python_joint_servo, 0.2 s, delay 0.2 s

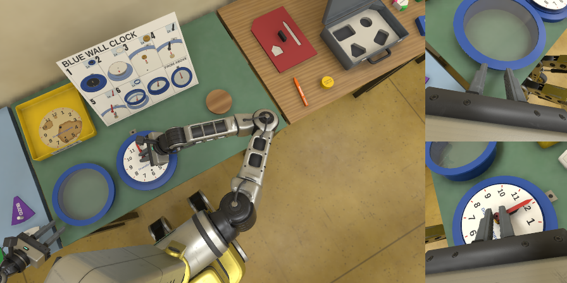R joints 64 56 -73 128 -104 50 0, 393 -62 69, 26 66 -70, 93 -36 0, 12. L joints 64 101 -78 120 -52 48 -64, 354 311 71, 32 -63 -71, -89 -45 0, 32. Torso joints 317. Base. Camera 114 -180 961, 19 -14 -97, -58 -81 0
right.servo_j([1.117, 0.986, -1.269, 2.227, -1.814, 0.866, -0.007])
right.gripper.move(0.012)
left.servo_j([1.121, 1.760, -1.366, 2.092, -0.901, 0.833, -1.116])
left.gripper.move(0.032)
torso.move(0.317)
base.move(0.000, 0.000, 0.000)

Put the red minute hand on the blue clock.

right.servo_j([1.108, 0.986, -1.273, 2.221, -1.819, 0.857, -0.016])
right.gripper.move(0.000)
